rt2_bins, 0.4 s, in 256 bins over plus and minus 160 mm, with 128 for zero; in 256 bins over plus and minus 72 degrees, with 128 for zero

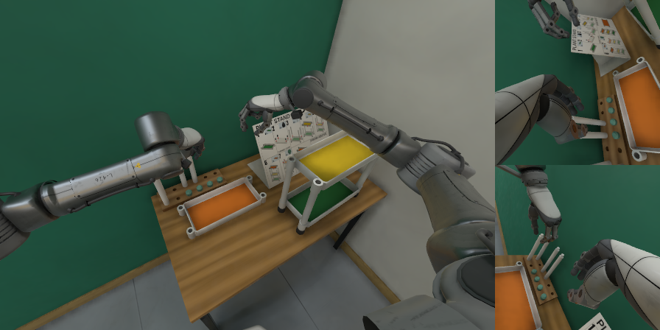R 696 -188 352, 15 25 -96, 55 79 29, 26, tips 15 30 134, 26 72 136, 7 72 135, -11 43 71. L 666 30 298, 26 23 -94, -67 74 0, 25, tips 15 -30 134, 26 -71 135, 7 -71 135, -11 -44 71. Base. Head -15 45. Camera 135 -23 772, 68 -18 -71, -26 -97 0

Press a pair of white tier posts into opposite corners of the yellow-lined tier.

0 157 195 110 118 118 151 191 128 128 128 128 128 128 128 128 128 128 128 128 169 189 112 130 127 120 192 128 128 128 128 128 128 128 128 128 128 128 128 128 128 128 128 128
